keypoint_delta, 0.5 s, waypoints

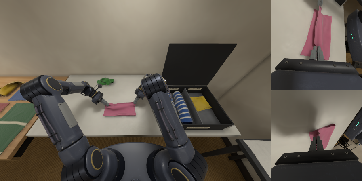R -7 641 427, -47 80 -38, 8 -39 -92, 2. L -233 641 406, 67 70 -23, 9 -39 -92, 2. Base. Head 0 49. Camera 685, 0 75 66, 100 0 0

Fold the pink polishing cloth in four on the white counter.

R501517524501492481501493490 L496516523499497492500496482 B500500500 E499500
